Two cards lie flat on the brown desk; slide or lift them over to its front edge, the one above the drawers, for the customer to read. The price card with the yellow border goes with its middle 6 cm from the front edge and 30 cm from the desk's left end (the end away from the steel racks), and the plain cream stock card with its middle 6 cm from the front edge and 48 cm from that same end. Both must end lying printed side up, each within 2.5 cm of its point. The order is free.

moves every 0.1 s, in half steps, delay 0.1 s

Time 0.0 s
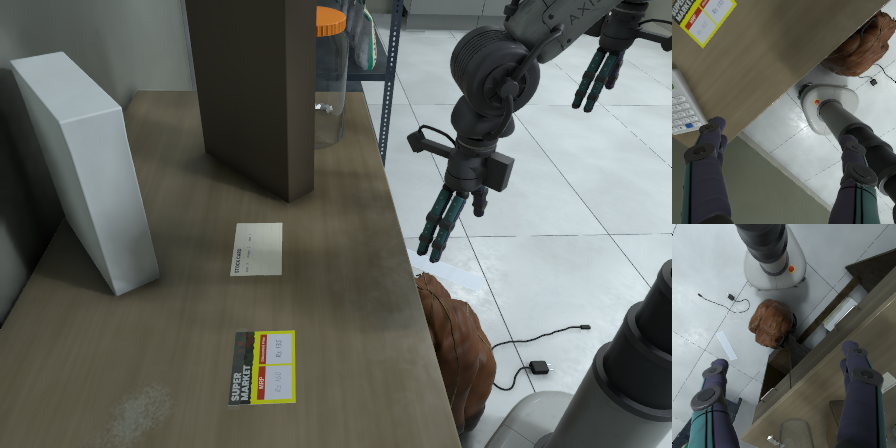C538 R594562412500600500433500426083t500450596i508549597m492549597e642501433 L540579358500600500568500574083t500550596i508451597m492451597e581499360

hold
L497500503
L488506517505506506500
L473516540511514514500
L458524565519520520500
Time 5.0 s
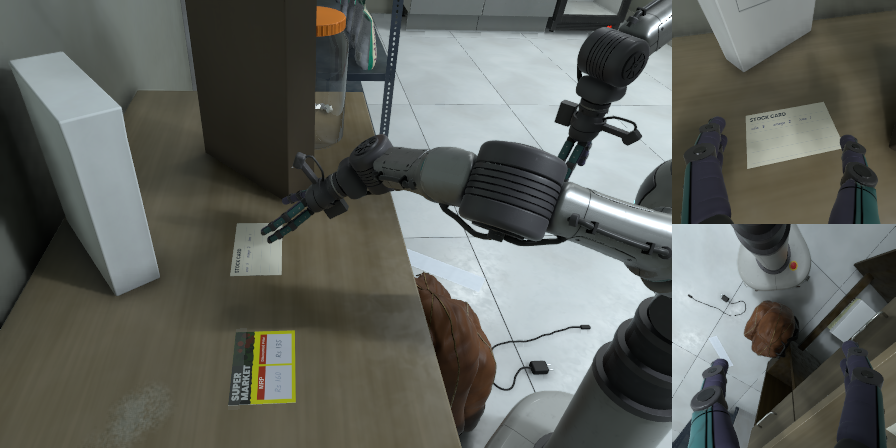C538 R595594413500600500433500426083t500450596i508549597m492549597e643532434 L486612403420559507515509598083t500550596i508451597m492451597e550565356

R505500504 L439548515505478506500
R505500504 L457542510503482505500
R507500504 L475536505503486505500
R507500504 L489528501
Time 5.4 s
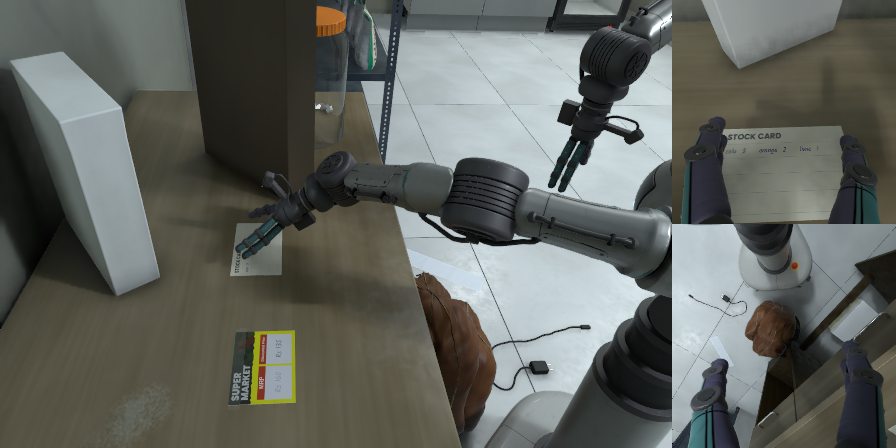C538 R596594414500600500433500426083t500450596i508549597m492549597e644532435 L476622406418557496500507600083t500550596i508451597m492451597e551580372

R507500506 L496522499
R507500504 L499516498500498500500
R507500504 L501512498
L500506500
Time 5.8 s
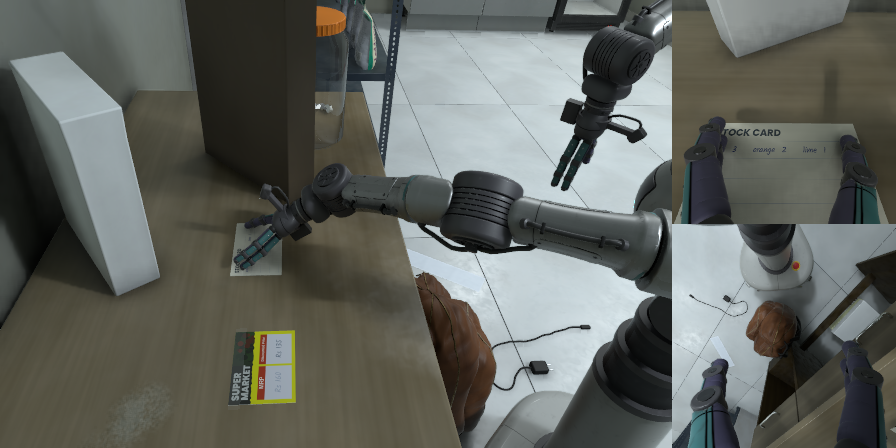C538 R598594415500600500433500426083t500450596i508549597m492549597e645531436 L475627406417556494497506600083t500550596i508451597m492451597e552587376

hold
hold
L511504499
L522504496
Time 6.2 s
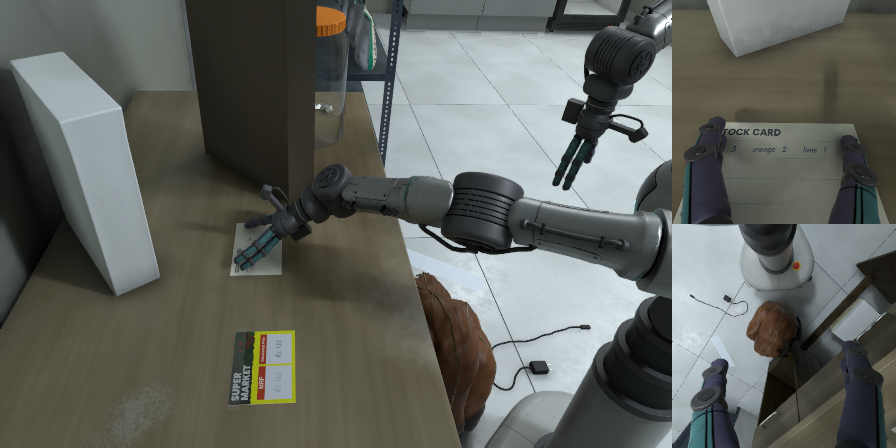C538 R598594415500600500433500426083t500450596i508549597m492549597e646531436 L475627406417556494497506600083t500550596i508451597m492450597e552587376

L536504492
L543504490
L538502491t500499501
L530500492t500498501
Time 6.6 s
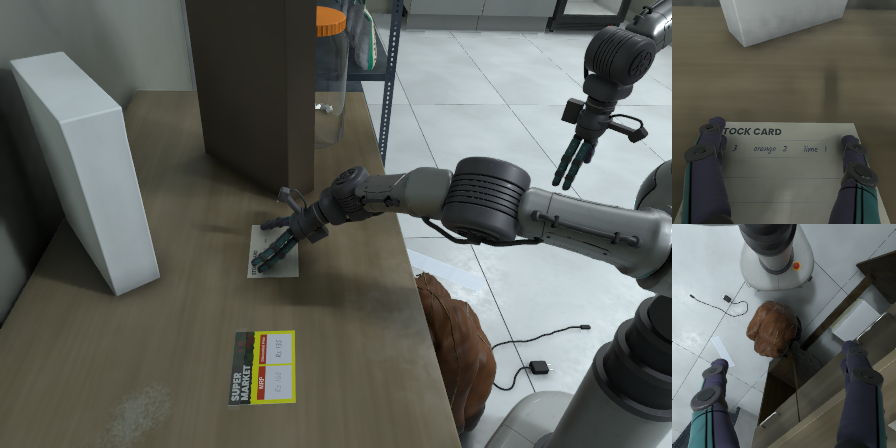C538 R598594415500600500433500426083t500450596i508549597m492549597e646531436 L482627405417556494497506600083t500551596i508451597m492450597e550579370

L514488494
L499472496m500501500
L482454499
L470446497t500501499
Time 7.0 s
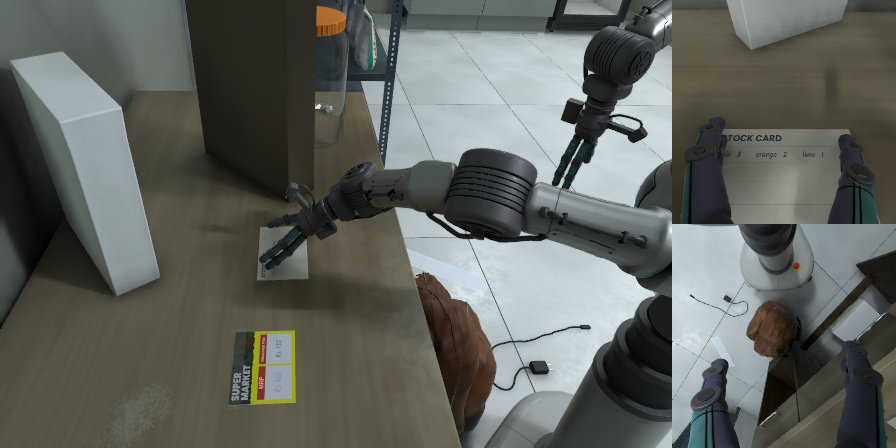C538 R598594415500600500433500426083t500450596i508549597m492549597e646531436 L484623404417556494497506600083t500549597i508451597m492451597e550575367

L480466498m500499500
L494488500
hold
hold
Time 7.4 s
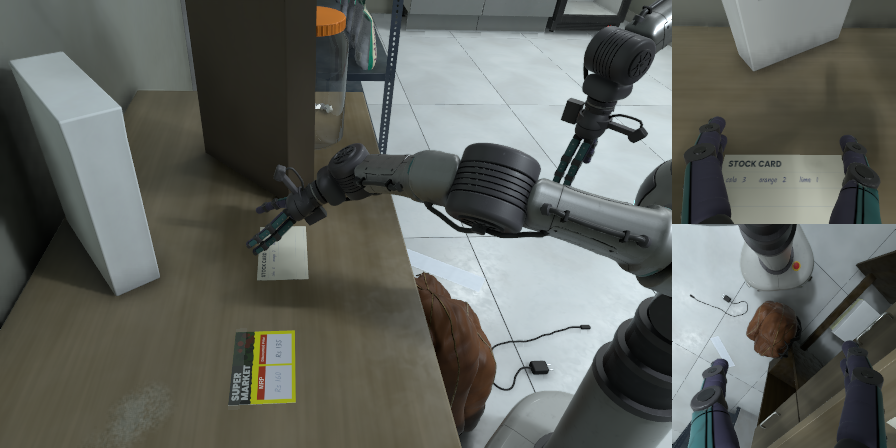C538 R598594415500600500433500426083t500450596i508549597m492549597e646531436 L480617404417556494497506600083t500550596i508451597m492450597e550573368

L495502503498504499500t500497500i500502500m500502500
L488506505498508499500t500494500i500505500m500506500
L485510508498512499500t500491500i500508500m500509500
L485514508497514497500t500490500i500510500m500510500
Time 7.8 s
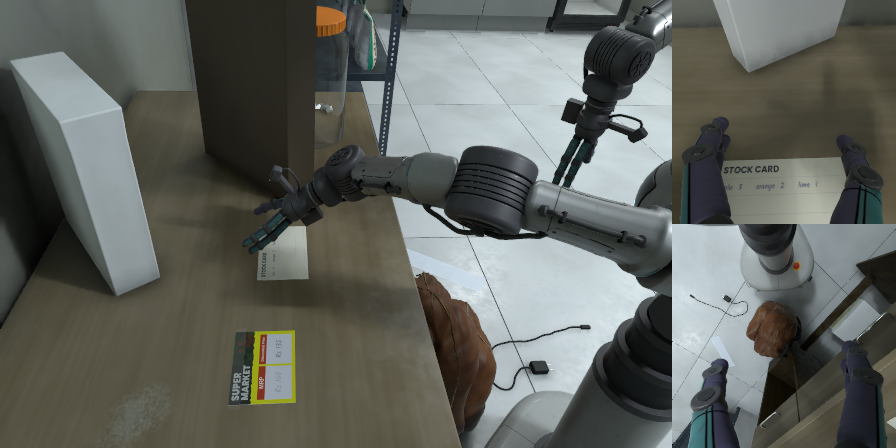C538 R598594415500600500433500426083t500450596i508549597m492549597e646531436 L479618405418556497501508600080t500546596i508454597m492454597e550574368

L490520505497512497500t500490500i500511500m500510500
L493522504497512497500t500491500i500511500m500510500
L496518501497510497500i500504500m500504500
L498514499498508499500t500496500i500504500m500504500
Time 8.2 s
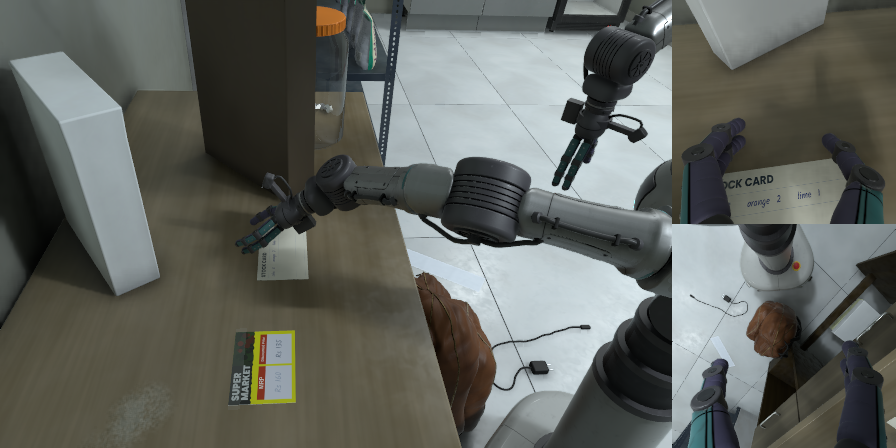C538 R598594415500600500433500426083t500450596i508549597m492549597e646531436 L476622406419558503511510599057t500534596i508467597m492466597e550578370

L500516500t500502501i500503500m500503500
L500520500t500490500i500513499m500513499
L500518500t500502500i500501500m500501500
L502512501t500499499m500499500
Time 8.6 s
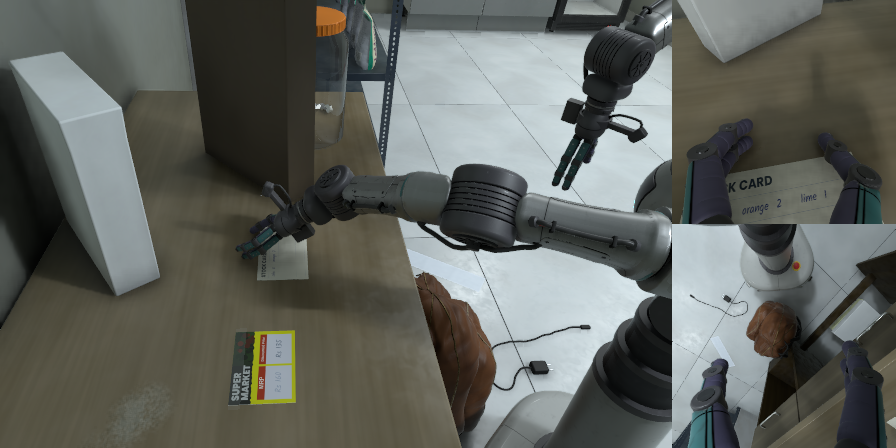C538 R598594415500600500433500426083t500450596i508549597m492549597e646531436 L476626406419558505513510599045t500530597i508474597m492473597e550581370

L502506501
hold
hold
L501506498499500498500t500503500m500498500
Lt500504500
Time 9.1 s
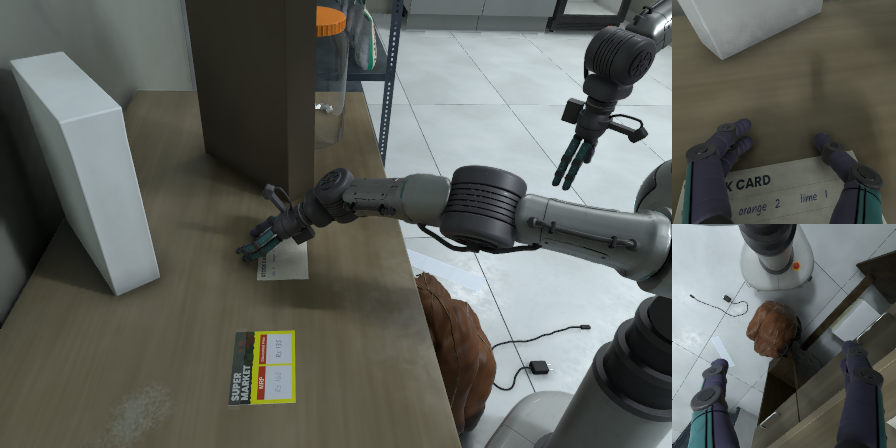C538 R598594415500600500433500426083t500450596i508549597m492549597e646531436 L476627406419558505513510599047t500529596i508470597m492471597e550581370

hold
L504506501
L517506507m500497500
L530508511t500504501
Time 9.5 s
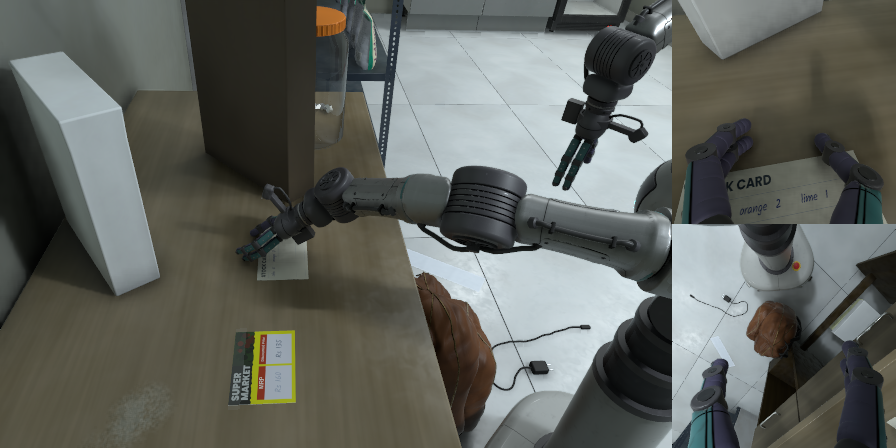C538 R598594415500600500433500426083t500450596i508549597m492549597e646531436 L476627406419559505513510599048t500530596i508470597m492470597e550581370

L538508505499500498500t500505501
L543508494497496495500
L552508488498494493500t500505500m500501500
L558508486498494493500
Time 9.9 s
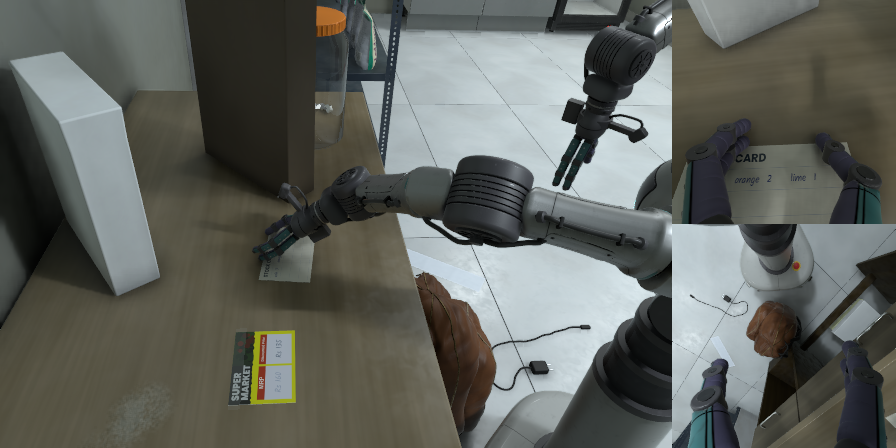C538 R598594415500600500433500426083t500450596i508549597m492549597e646531436 L483627407420559504511509599051t500531596i508470597m492468597e550576367

L563508485496494493500t500501500i500501500
L561508485497494491500t500492500i500505500m500505500
L561508485497494491500t500486499i500509499m500509500
L562508483497492491500t500486499i500509499m500509500
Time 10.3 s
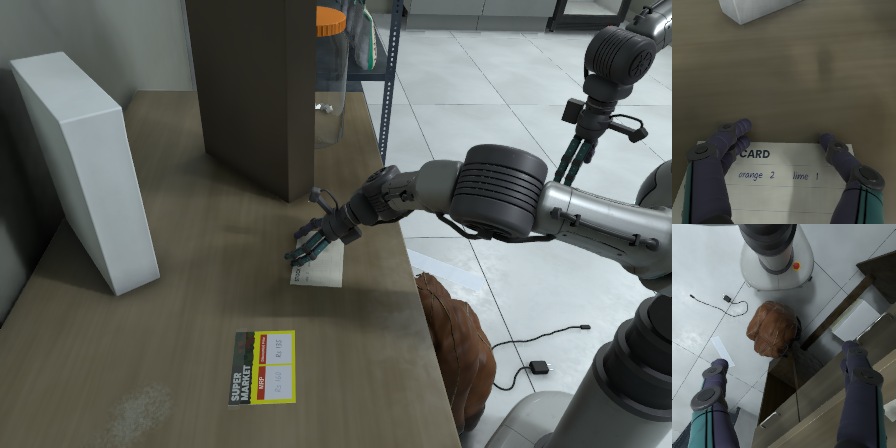C538 R598594415500600500433500426083t500450596i508549597m492549597e646531436 L496627404422563500507509599052t500533596i508471597m492469597e550570362

L562508483498492491500t500492499i500504500m500506500
L559508484500492494500t500507500i500494500m500497500
L550508488500494494500t500507501i500495501m500499501
L536508490500494494500t500509501i500493500m500494501
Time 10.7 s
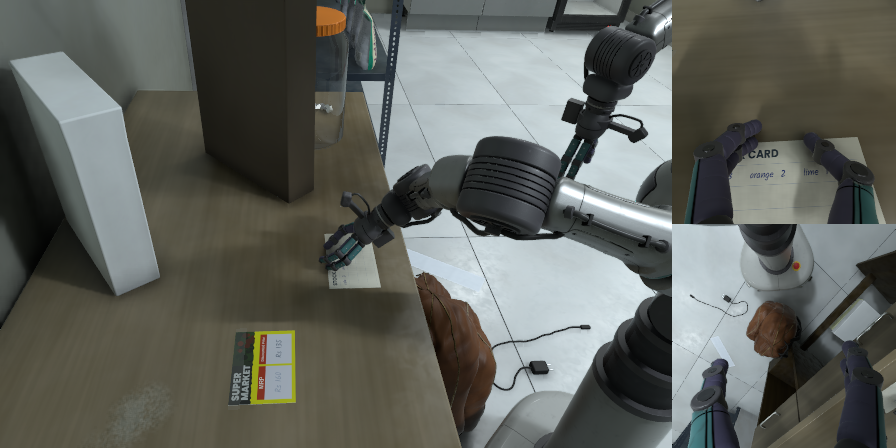C538 R598594415500600500433500426083t500450596i508549597m492549597e646531436 L508627401425566495502510599035t500522595i508477597m492475596e551566359

L521508494t500507501m500494501
Lt500507500
Lt500507500m500495500
Lt500507500
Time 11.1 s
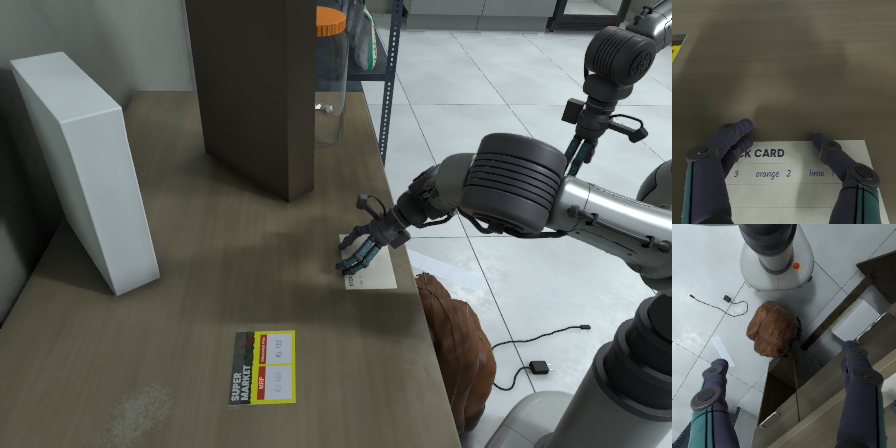C538 R598594415500600500433500426083t500450596i508549597m492549597e646531436 L513627400427568494500509600046t500528596i508471597m492471597e551565358

L503508497
L511508493t500507500
L518508489t500507500
L516508490m500501500
